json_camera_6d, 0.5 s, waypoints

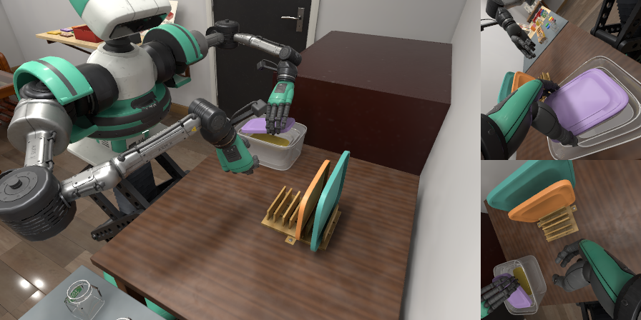R 24 -20 793, 22 -13 97, 31 95 6, 22, tips 15 28 125, 24 65 125, 6 65 125, -10 40 66, -21 39 60. L 126 -126 1033, 12 85 52, 47 -51 72, 96, tips 15 14 122, 21 -108 123, 4 -107 125, -12 -104 121, -28 -102 103. Base. Camera 1427, 0 -81 -58
{"right": {"position": [0.024, -0.020, 0.793], "rotation": [0.923, -0.290, -0.252, 0.313, 0.948, 0.057], "gripper": 0.022, "thumb": [0.015, 0.028, 0.125], "index": [0.024, 0.065, 0.125], "middle": [0.006, 0.065, 0.125], "ring": [-0.010, 0.040, 0.066], "little": [-0.021, 0.039, 0.060]}, "left": {"position": [0.126, -0.126, 1.033], "rotation": [-0.874, -0.158, 0.460, 0.472, -0.506, 0.722], "gripper": 0.096, "thumb": [0.015, 0.014, 0.122], "index": [0.021, -0.108, 0.123], "middle": [0.004, -0.107, 0.125], "ring": [-0.012, -0.104, 0.121], "little": [-0.028, -0.102, 0.103]}, "base": [0.000, 0.000, 0.000]}

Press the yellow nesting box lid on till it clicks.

{"right": {"position": [0.095, -0.024, 0.746], "rotation": [0.801, -0.583, 0.138, 0.586, 0.716, -0.379], "gripper": 0.022, "thumb": [0.015, 0.028, 0.125], "index": [0.024, 0.065, 0.125], "middle": [0.006, 0.064, 0.125], "ring": [-0.010, 0.040, 0.066], "little": [-0.021, 0.039, 0.060]}, "left": {"position": [0.126, -0.118, 1.038], "rotation": [-0.874, -0.127, 0.470, 0.465, -0.505, 0.727], "gripper": 0.092, "thumb": [0.015, 0.006, 0.124], "index": [0.021, -0.101, 0.125], "middle": [0.005, -0.106, 0.124], "ring": [-0.011, -0.102, 0.122], "little": [-0.028, -0.103, 0.104]}, "base": [0.000, 0.000, 0.000]}
